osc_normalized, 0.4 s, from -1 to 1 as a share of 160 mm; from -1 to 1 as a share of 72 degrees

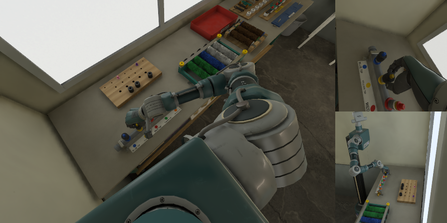R 360 -29 111, 1 0 -100, 60 80 0, 25, tips 13 27 124, 23 67 125, 6 67 125, -10 42 56, -22 42 51. Base. Head -34 66. Camera 102 -39 752, 33 -23 -91, -57 -82 0

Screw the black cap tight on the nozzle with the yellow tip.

[-0.002, 0.001, -0.006, 0.003, -0.002, -0.522, 0.80, 0.008, 0.007, 0.000, 0.000, 0.000, 0.000, 0.000, 0.000, 0.000, 0.000, 0.000, 0.000, 0.000, 0.000, 0.000, 0.000, 0.000, 0.000, 0.000, 0.000]
